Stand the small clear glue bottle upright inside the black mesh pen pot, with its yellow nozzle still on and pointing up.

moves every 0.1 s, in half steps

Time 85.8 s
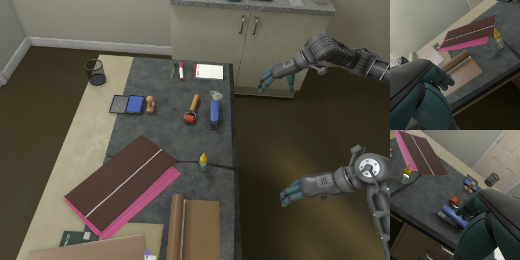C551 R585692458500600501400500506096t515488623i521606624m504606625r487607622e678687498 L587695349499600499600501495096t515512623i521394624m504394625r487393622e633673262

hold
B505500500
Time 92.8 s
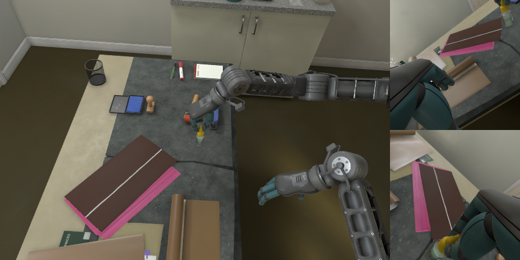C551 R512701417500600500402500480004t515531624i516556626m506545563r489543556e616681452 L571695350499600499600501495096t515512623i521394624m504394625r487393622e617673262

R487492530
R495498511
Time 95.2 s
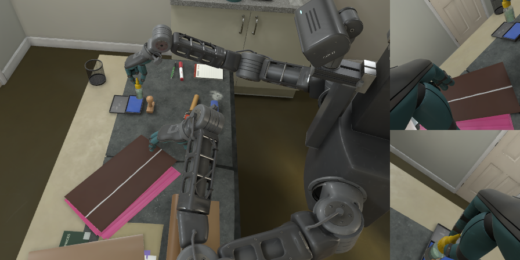C551 R448701476500600500400500510004t516531624i516556626m506545563r489543556e561680475 L486695391499600500594501466096t515512623i521394624m504394625r487393622e509673293

B572521464
B571522465
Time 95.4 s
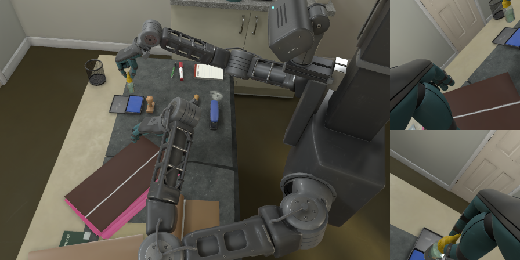C551 R438701485500600499401500515004t516531624i516556626m506545563r489543556e551680479 L471695399499600500592501461096t515512623i521394624m504394625r487393622e489673299

B570524465
B568526466
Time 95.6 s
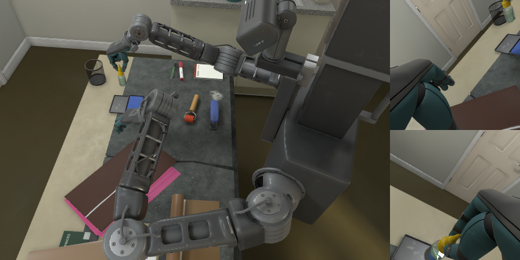C551 R428701494500600500402500520004t516531624i516556626m506545563r489543556e540680482 L457695406499600500590501457096t515512623i521394624m504394625r487393622e470673306

B565527466
B562527467
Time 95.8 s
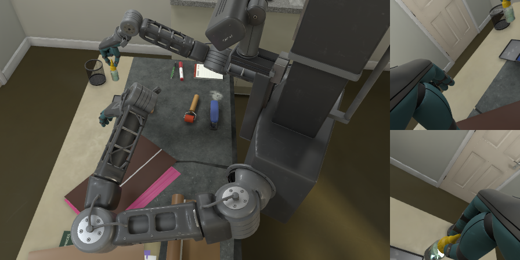C551 R419701502500600500403500525004t516531624i516556626m506545563r489543556e531680485 L443695413499600500588501452096t515512623i521394624m504394625r487393622e451673313

B559527469
B555527471
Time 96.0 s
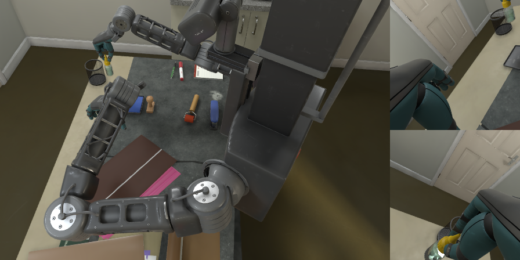C551 R412701510500600500404500530004t516531624i516556626m506545563r489543556e522680487 L432695419499600500586501448096t515512623i521394624m504394625r487393622e434673319

B551527472
B547526474
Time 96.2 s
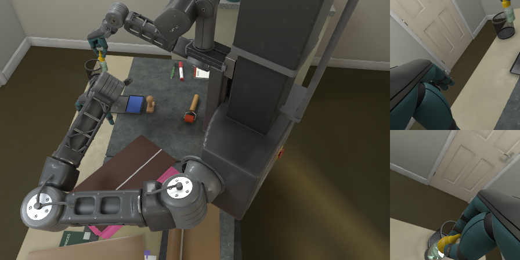C551 R406701516500600500406500533004t516531624i516556626m506545563r489543556e514680489 L421695425499600500583501445096t515512623i521394624m504394625r487393622e420673325

B543525476
B538523478
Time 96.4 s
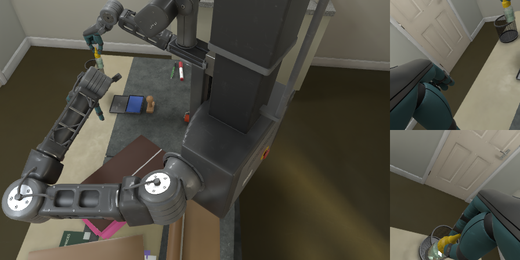C551 R400701521500600500407500537004t516531624i516556626m506545563r489543556e508680491 L413695429499600500581501442096t515512623i521394624m504394625r487393622e407673330

B533521481
B528518484
